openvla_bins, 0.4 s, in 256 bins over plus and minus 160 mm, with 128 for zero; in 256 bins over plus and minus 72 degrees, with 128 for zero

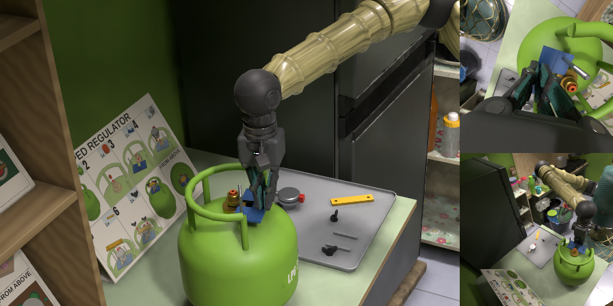R 70 85 1514, 8 85 53, -95 -9 29, 6. Camera 1167, -7 -85 -53

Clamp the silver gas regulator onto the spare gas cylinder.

125 128 129 128 128 128 0
